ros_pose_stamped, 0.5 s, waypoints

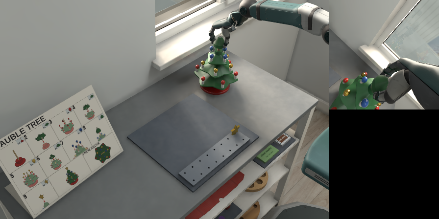R 702 4 244, 0 0 -100, 100 -2 0, 44, tips 15 16 124, 24 75 125, 7 76 125. Camera -146 1190 1195, 52 -52 -68, -71 -71 0
pose: {position: {x: 0.7021, y: 0.0036, z: 0.2435}, orientation: {x: 0.713, y: 0.701, z: -0.001, w: 0.000}}
gripper: {position: 0.0440}
thumb: {thumb_x: 0.0147, thumb_y: 0.0164, thumb_z: 0.1244}
index: {index_x: 0.0239, index_y: 0.0749, index_z: 0.1254}
middle: {middle_x: 0.0067, middle_y: 0.0759, middle_z: 0.1253}

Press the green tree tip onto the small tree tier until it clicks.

pose: {position: {x: 0.7022, y: 0.0038, z: 0.2294}, orientation: {x: 0.713, y: 0.702, z: -0.001, w: 0.000}}
gripper: {position: 0.0291}
thumb: {thumb_x: 0.0163, thumb_y: 0.0434, thumb_z: 0.1184}
index: {index_x: 0.0225, index_y: 0.0607, index_z: 0.1227}
middle: {middle_x: 0.0056, middle_y: 0.0625, middle_z: 0.1218}
